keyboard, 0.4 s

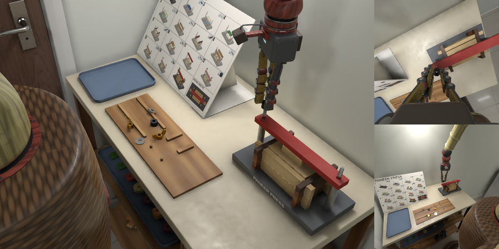R 183 551 723, 0 100 0, 18 0 -98, 17. Camera 732, 0 66 75, 100 0 0

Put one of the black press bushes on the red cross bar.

> f5 x6
